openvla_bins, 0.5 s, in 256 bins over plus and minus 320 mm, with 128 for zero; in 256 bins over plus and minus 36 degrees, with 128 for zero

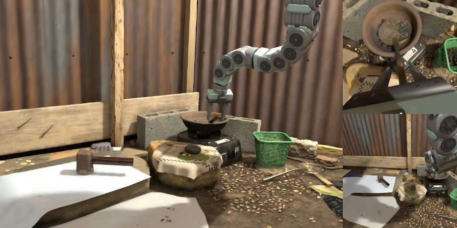R 212 17 1890, -8 84 54, 98 -1 18, 58. Base. Camera 711, 3 -97 -24

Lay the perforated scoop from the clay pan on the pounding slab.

128 128 128 128 128 128 38 128 128 128
